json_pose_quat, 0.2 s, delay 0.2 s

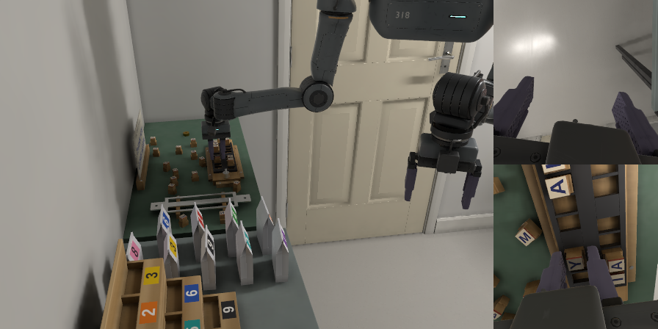R 95 -620 57, 0 0 -100, -42 91 0, 28. L 565 29 291, 0 0 -100, 0 -100 0, 94. Base. Camera 1365 -96 773, -83 -27 -48, -30 95 -2
{"right": {"position": [0.095, -0.620, 0.057], "rotation": [0.001, -0.212, 0.977, 0.001], "gripper": 0.028}, "left": {"position": [0.565, 0.029, 0.291], "rotation": [0.000, -1.000, 0.000, 0.000], "gripper": 0.094}, "base": [0.000, 0.000, 0.000]}

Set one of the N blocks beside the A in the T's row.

{"right": {"position": [0.096, -0.620, 0.073]}}
